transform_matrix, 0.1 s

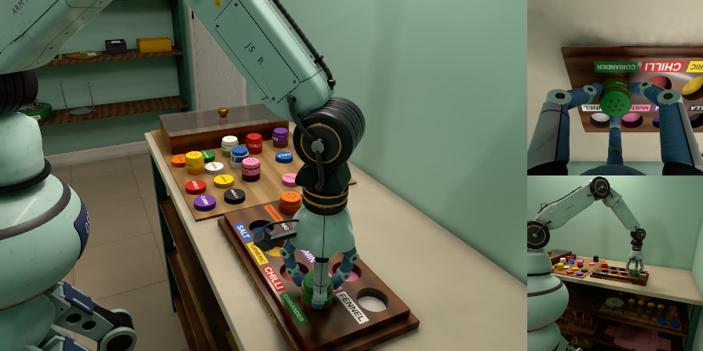R 393 -393 62, 1 0 -100, 50 87 0, 41, tips 0 -28 146, 25 15 146, -25 14 146. Base. Camera 136 -768 494, 36 81 -47, 91 -40 0
matrix: -0.866 0.501 0.007 0.393 0.501 0.866 -0.004 -0.393 -0.008 0.000 -1.000 0.062; gripper: 0.041; thumb: 0.000 -0.028 0.146; index: 0.025 0.015 0.146; middle: -0.025 0.014 0.146
base: 0.000 0.000 0.000

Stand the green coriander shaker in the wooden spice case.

matrix: -0.866 0.500 0.007 0.393 0.500 0.866 -0.004 -0.393 -0.009 0.000 -1.000 0.054; gripper: 0.026; thumb: 0.000 -0.009 0.138; index: 0.000 -0.001 0.133; middle: 0.000 -0.001 0.132
